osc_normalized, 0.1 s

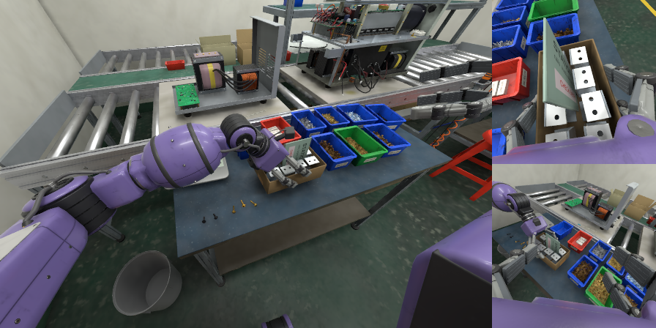R 426 -473 306, 76 45 -47, 51 -86 -1, 128. L 529 -287 64, 1 -70 -71, -100 -2 0, 113. Camera 227 -27 472, 64 -22 -74, -33 -94 0

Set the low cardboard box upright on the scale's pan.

[0.000, 0.000, 0.000, 0.000, 0.000, 0.000, -1.00, 0.023, 0.130, 0.018, 0.002, 0.000, -0.006, -0.70]
